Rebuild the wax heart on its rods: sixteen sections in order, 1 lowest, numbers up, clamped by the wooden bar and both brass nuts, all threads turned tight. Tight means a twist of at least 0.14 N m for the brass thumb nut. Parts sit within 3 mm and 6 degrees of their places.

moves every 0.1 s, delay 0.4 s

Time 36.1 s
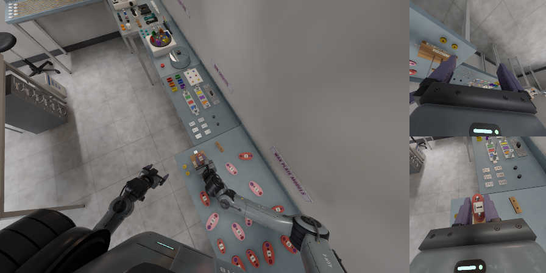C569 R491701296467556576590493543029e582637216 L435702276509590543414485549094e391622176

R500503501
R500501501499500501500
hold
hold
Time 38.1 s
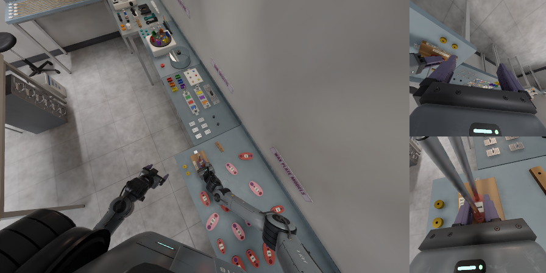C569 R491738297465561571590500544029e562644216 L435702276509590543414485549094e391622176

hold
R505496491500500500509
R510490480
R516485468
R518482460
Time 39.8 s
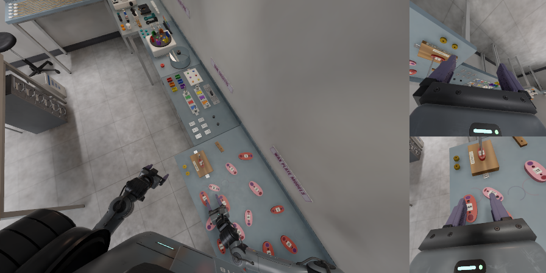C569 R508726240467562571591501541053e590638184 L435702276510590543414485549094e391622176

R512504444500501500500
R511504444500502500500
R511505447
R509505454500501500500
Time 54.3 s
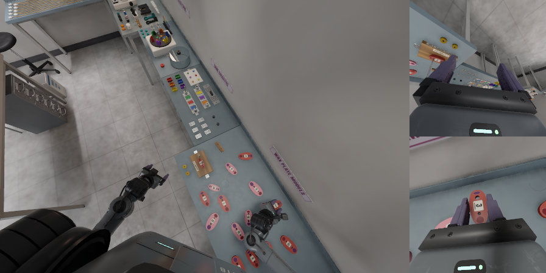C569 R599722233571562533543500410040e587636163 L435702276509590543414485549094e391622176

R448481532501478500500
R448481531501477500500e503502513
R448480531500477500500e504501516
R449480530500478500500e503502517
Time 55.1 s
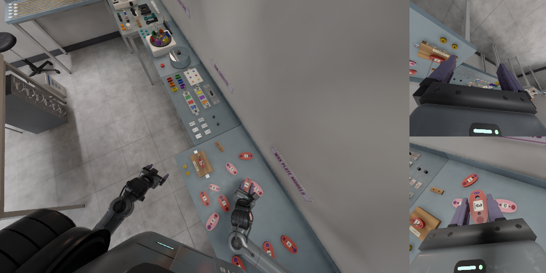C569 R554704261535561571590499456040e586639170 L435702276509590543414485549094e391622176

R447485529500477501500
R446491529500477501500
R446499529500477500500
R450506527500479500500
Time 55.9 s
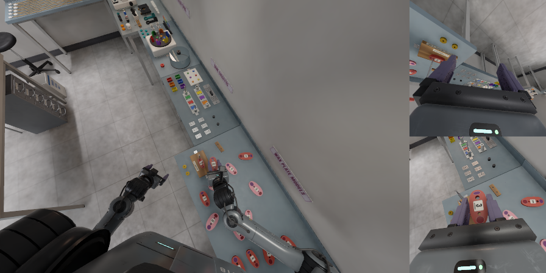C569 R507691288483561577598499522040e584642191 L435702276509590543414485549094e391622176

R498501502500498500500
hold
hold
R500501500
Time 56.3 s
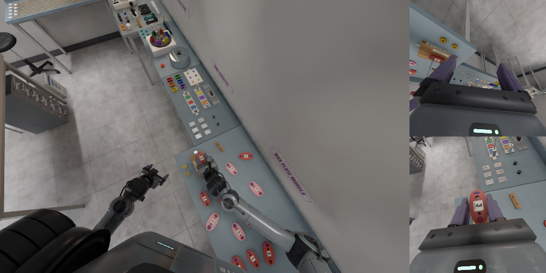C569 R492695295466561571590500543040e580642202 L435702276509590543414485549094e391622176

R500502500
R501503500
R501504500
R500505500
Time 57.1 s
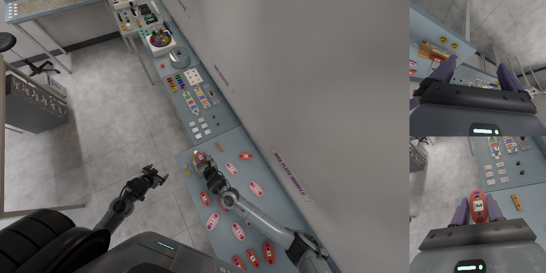C569 R492696296465561571590500544040e580642202 L435702276509590543414485549094e391622176

R500504499505500498500
R500505499504500499500
R500505499
R500505499
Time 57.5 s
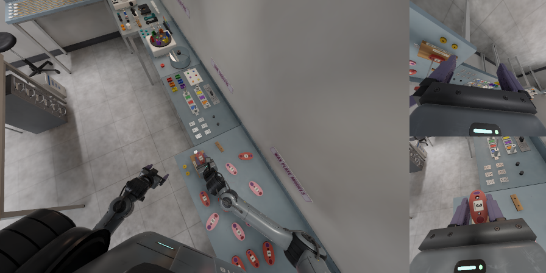C569 R492699296466559573590497544040e579643202 L435702276509590543414485549094e391622176

R500506499
R500506499499500500500
R500505500497500500500
R501505500495500501500
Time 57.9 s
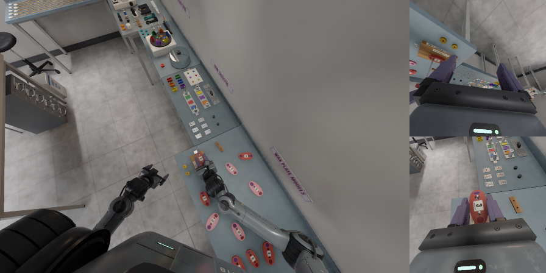C569 R492700295467555576590493544040e578643201 L435702276509590543414485549094e391622176

R501503500496500501500
hold
hold
R500511500497500501500
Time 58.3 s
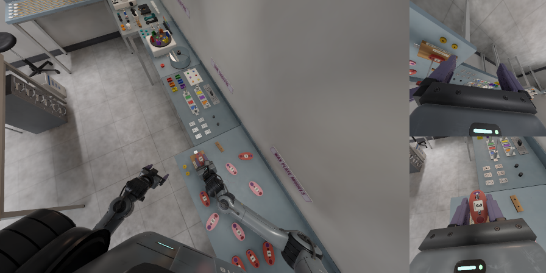C569 R492703295467557575590494544040e577643202 L435702276509590543414485549094e391622176

R500523501495500502500
R500529501
R500532500
R500533499
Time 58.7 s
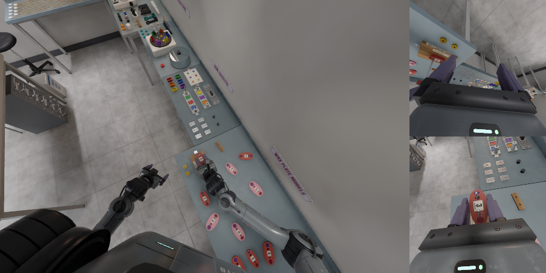C569 R492704295466559573590496544040e577643202 L435702276509590543414485549094e391622176

R500533500
R500531500
R500529500
R501522500
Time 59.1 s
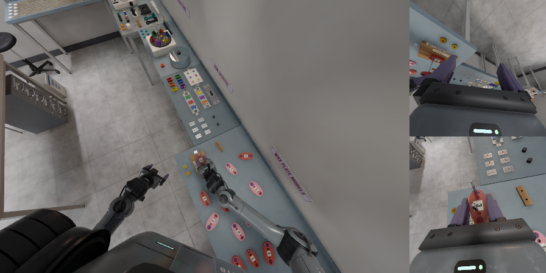C569 R492714296465562571590500544040e573644204 L435702276509590543414485549094e391622176

R500514500500500500514
R500507500
hold
hold
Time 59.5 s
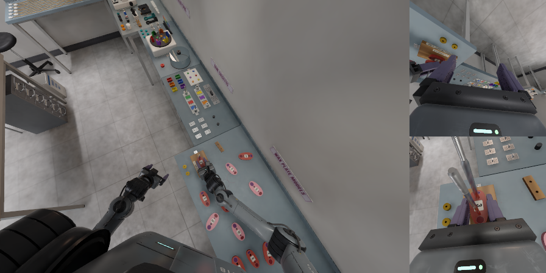C569 R492730296465561571590500544040e566646205 L435702276509590543414485549094e391622176

hold
hold
hold
hold
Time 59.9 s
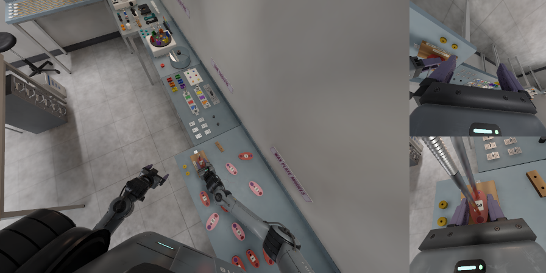C569 R492733296465561571590500544049e563647206 L435702276509590543414485549094e391622176

R505495491500500500509
R510490480
R517486467
R520483459
R524485454
R526489450500499500500
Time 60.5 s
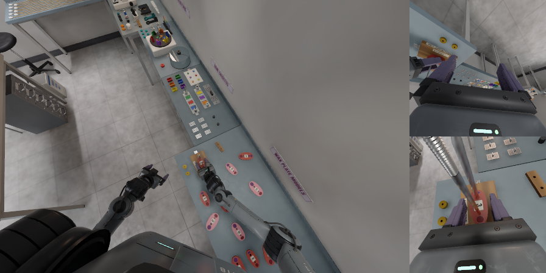C569 R492733295465561571590500544054e565646205 L435702276509590543414485549094e391622176

R527493449
R528497449500498500500
R528499448
R529499448501498500500
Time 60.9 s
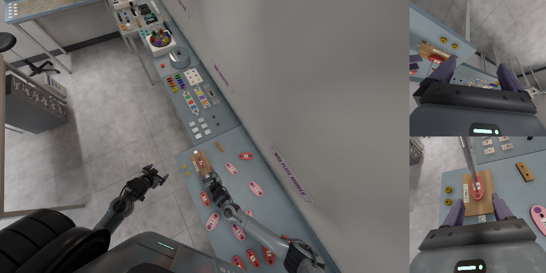C569 R501726278465562571590500544063e580644192 L435702276510590543414485549094e391622176

R529500448
R529500448500498501500
R528500448
R528500449500498500500
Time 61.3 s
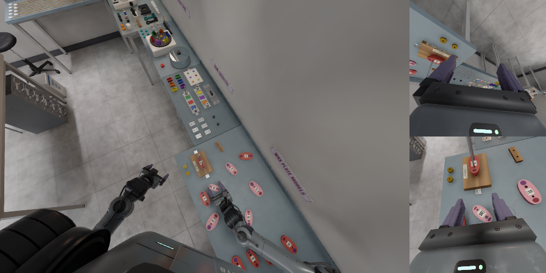C569 R513724255464562569589500546063e593636178 L435702276510590543414485549094e391622176

R528501449
R529502449500499500500
R529503449500498500500
R528504449
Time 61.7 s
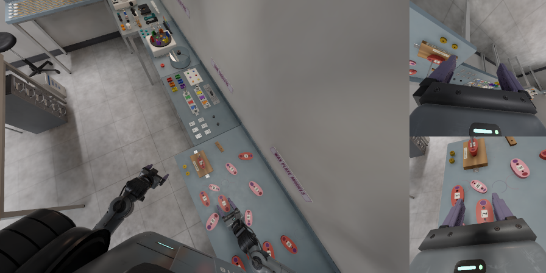C569 R526724232461562569587500549063e602627167 L435702276510590543414486549094e391622176

R528505449501499500500
R528505448501498500500
R528506449500498500500
R528507450
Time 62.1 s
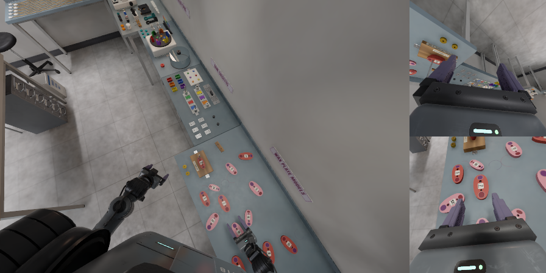C569 R539724209460562567586500551063e608618159 L435702276509590543414485549094e391622176

R525506454500499500500
R522506459500498500500
R518505470
R511503480
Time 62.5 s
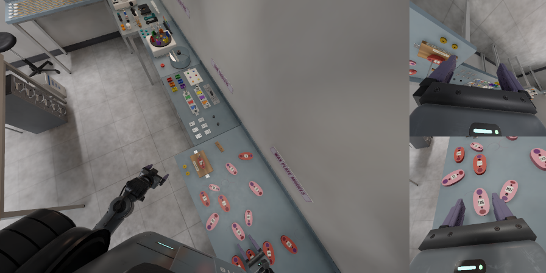C569 R550726189458561567585500553063e608614152 L435702276509590543414485549094e391622176

R505502490
hold
R500500500
hold
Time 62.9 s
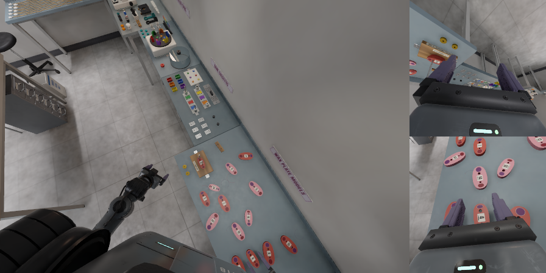C569 R561729168456561566583500555063e603614146 L435702276509590543414485549094e391622176

R500501500
R500509500
R499518500
R498524500
R500525500500500499460
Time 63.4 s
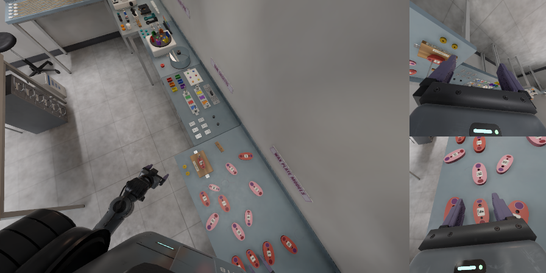C569 R562729166456561566583500555063e602615145 L435702276509590543414485549094e391622176

R500521500500500499460
R500516500500500500460
hold
R500502500499500500460
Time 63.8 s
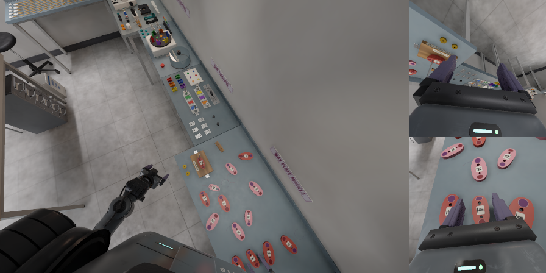C569 R562734165456561566583500555063e596620145 L435702276509590543414485549094e391622176

R500501500499500500490
R500501500500500500490
R500501500500500500490
hold
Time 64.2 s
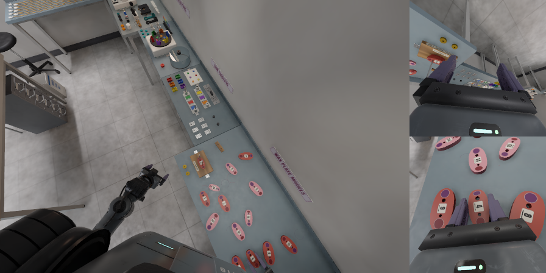C569 R562742165456561566583500555045e588626144 L435702276509590543414485549094e391622176

hold
hold
hold
hold
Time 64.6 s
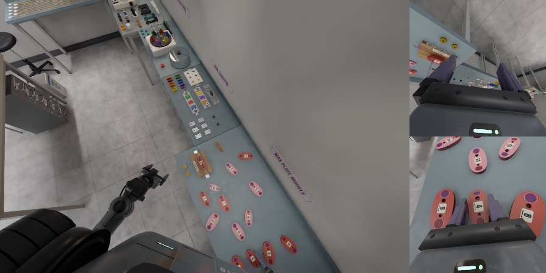C569 R562742165456561566583500555045e588627144 L435702276509590543414485549094e391622176

R500491500
R500480500
R502469500
R501464500
R500470500500500500500
R499479500
R499489500
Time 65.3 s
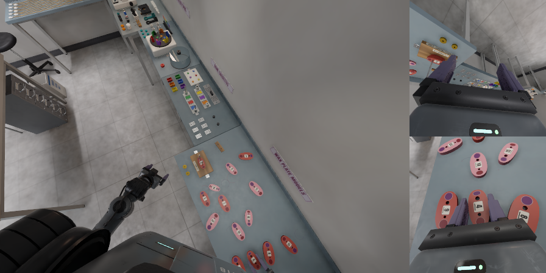C569 R562737165456562566583500555045e594623145 L435702276509590543414485549094e391622176

hold
hold
hold
hold
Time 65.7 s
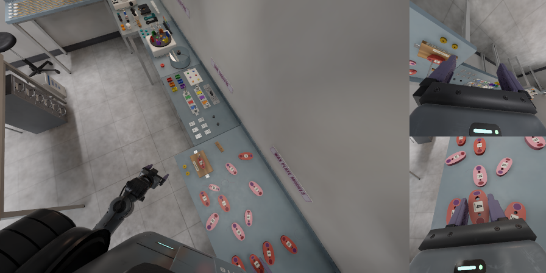C569 R562725166457562566583500555045e605612146 L435702276509590543414485549094e391622176

B500501500
B503507500
B507518500
B512531500
B516542499
B519550499
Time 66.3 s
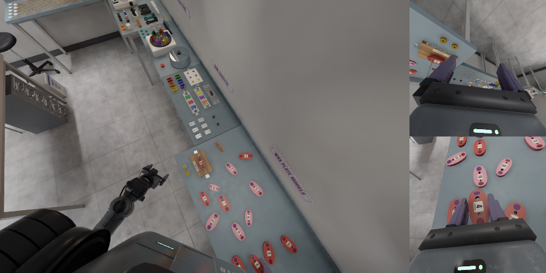C569 R562725165457562566583500555045e605611146 L435702276509590543414485549094e391622176

B521555500
B522556500
B521555499
B519550499
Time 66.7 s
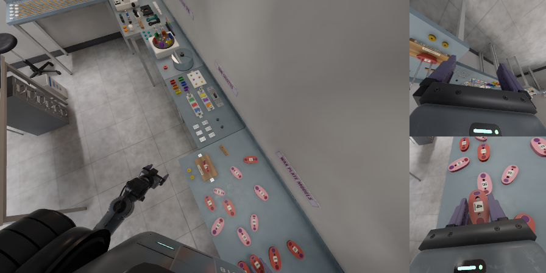C568 R562721168456562565583500556045e605608149 L434699278509590543413485548094e391619177

B516541500
B512531500
B507519500
hold
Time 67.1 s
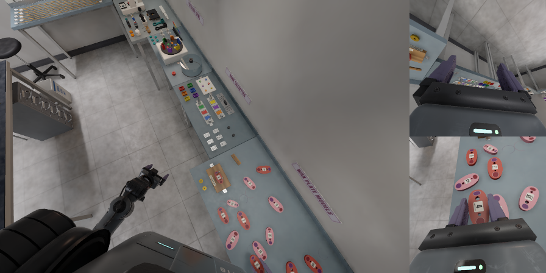C569 R563723169456562565583500556045e606609150 L434700279509590543414485548094e392620178

hold
hold
hold
hold
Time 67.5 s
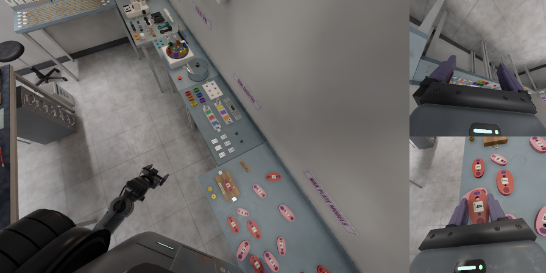C569 R561723167456562565583500556045e605610147 L433700277509590543414485548094e391620176

hold
R500499501
R497495509
R494490520500501500500
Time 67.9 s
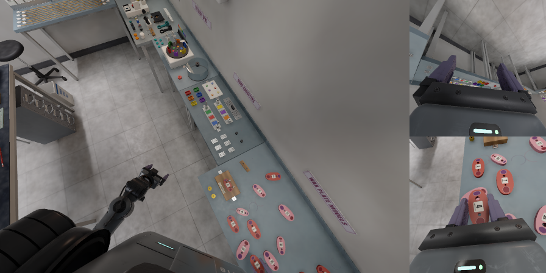C569 R562723166456562565583500556045e605609147 L434700276509590543414485548094e391620176

R491485532
R488480541500501500500
R487477547500502500500
R485476549500502501500
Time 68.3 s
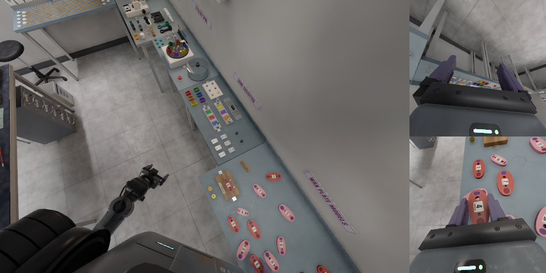C569 R561722168456562565583500556045e606609148 L434700276509590543414485548094e391620176

R485475550501502501500
R485475550
R485475550500502500500
R485475550500502500500
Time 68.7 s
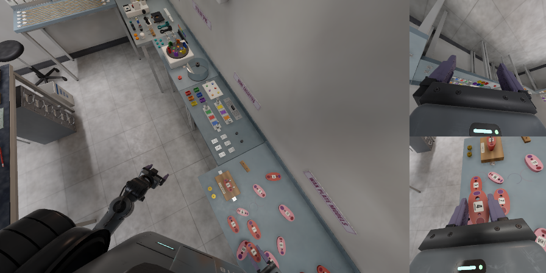C569 R557715182458562566584500554045e614602153 L434700276509590543414485548094e391620176

R485475550501502500500
R485476550
R485477551500502501500
R484480551500502501500
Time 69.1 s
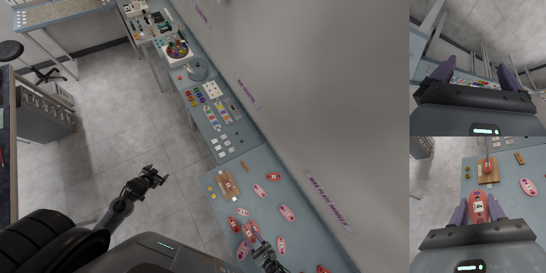C569 R550705204459561567586500552045e618597158 L434700276509590543414485548094e391620176

R483489552500502500500
R484498553500502500500
R485504550500502500500
R488508543500502500500e489526524
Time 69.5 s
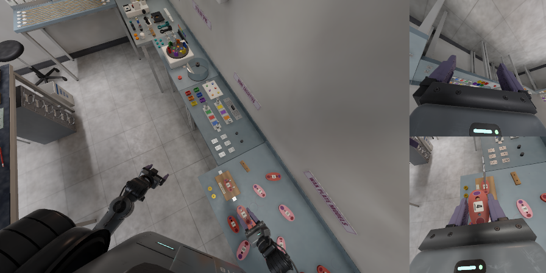C569 R543693229461561569587500549045e620597162 L434700276509590543414485548094e391620176

R491509531
R494506520
R497503509
hold
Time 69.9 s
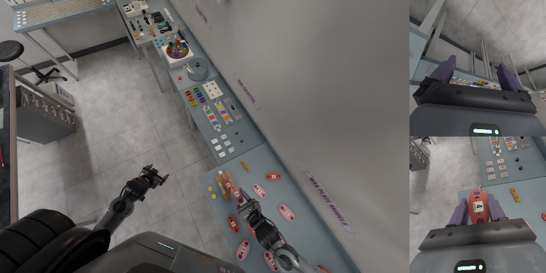C569 R536691252463561570589500546045e616608170 L434700276509590543414485548094e391620176

hold
hold
hold
hold
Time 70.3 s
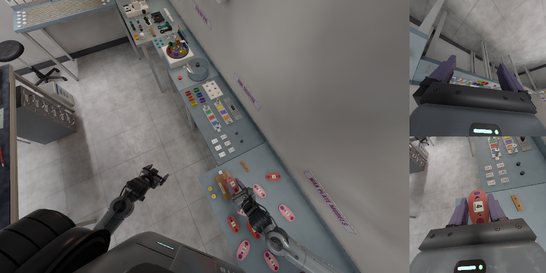C569 R532693262464561571589500545045e613614176 L434700276509590543414485548094e391620176

R500502500
R500503500
R500504500
R500505500501500499500
R500505499503500499500
R500505499504500499500
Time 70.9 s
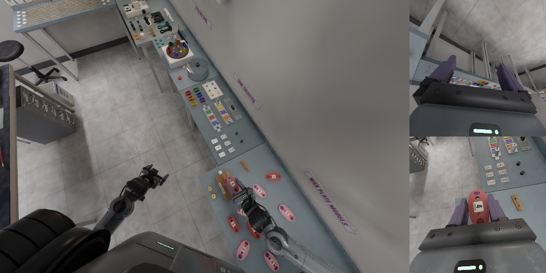C569 R533694262464561571589500545045e613614176 L434700276509590543414485548094e391620176

R500505499504500498500
R499504499504501499500
R500504498504501499500
R500505499503500499500
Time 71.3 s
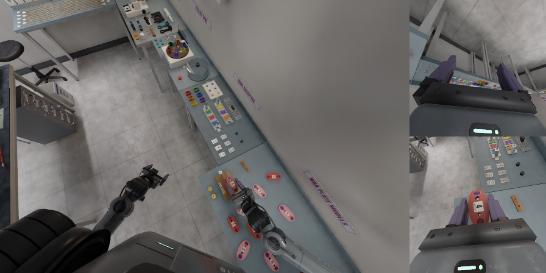C569 R533696262465559572589498545045e612616176 L434700276509590543414485548094e391620176

R500506499
R500506499
R500505499
R500505499498500500500
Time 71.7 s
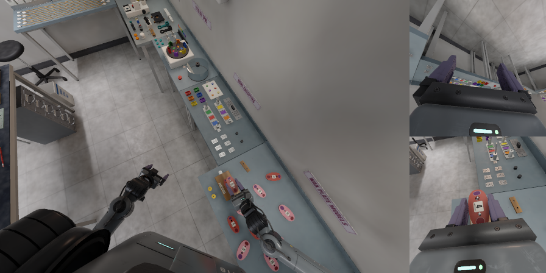C569 R532698262466556576589494544045e610618175 L434700276509590543414485548094e391620176

R501506500495500501500
R501505500495500501500
hold
hold
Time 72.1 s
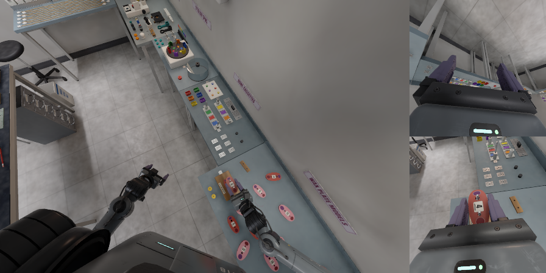C569 R532700262466555576589493544045e609620175 L434700276509590543414485548094e391620176

hold
hold
hold
R500500499500500501500
hold
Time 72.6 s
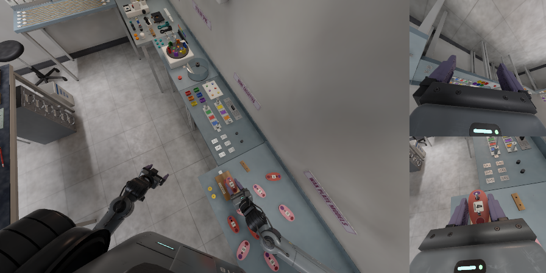C569 R533702262466559573589496545045e609619176 L434700276509590543414485548094e391620176

hold
R501510500497500500500
R501521500495500501500
R501528500
R500530499
R500531499
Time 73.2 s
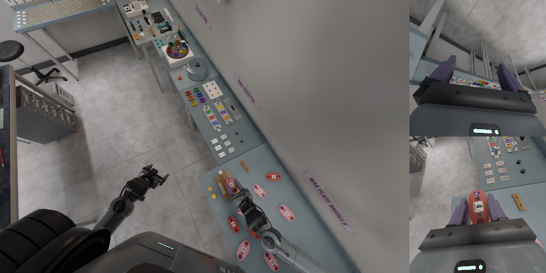C569 R532702262465559573589497545045e609619176 L434700276509590543414485548094e391620176

R500531499
R500529499
R500527499
R500520499
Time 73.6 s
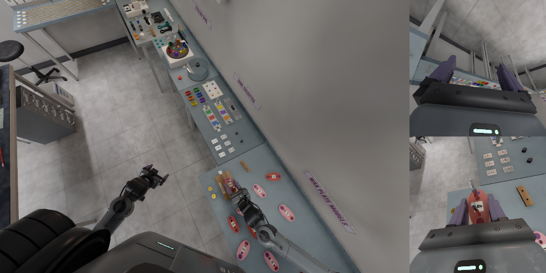C569 R533715262464561571589500545045e606623178 L434700276509590543414485548094e391620176

R501513500499500500514
R501506500
R501502500
hold
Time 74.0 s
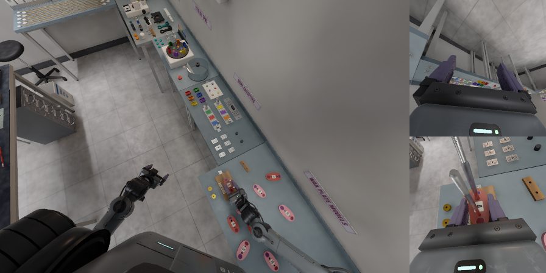C569 R533727262464561571589500545045e599630180 L434700276509590543414485548094e391620176

hold
hold
hold
hold
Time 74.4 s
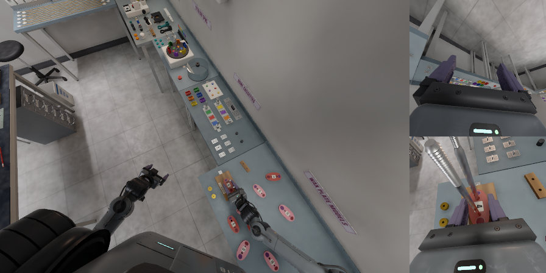C569 R533729262464561571589500545046e598631181 L434700276509590543414485548094e391620176

R505495491500500500508
R510490480
R516485467
R517481459
R513484450
R506490445
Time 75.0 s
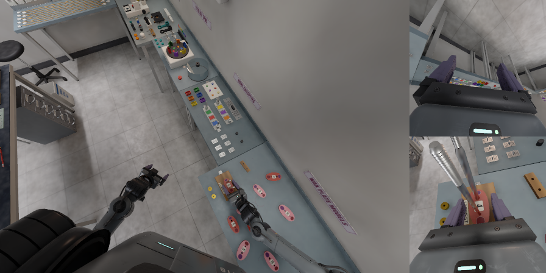C569 R533728261464561571589500545059e599630180 L434700276509590543414485548094e391620176

R499498441500499500500
R496505442
R496511448500499500500
R496514455
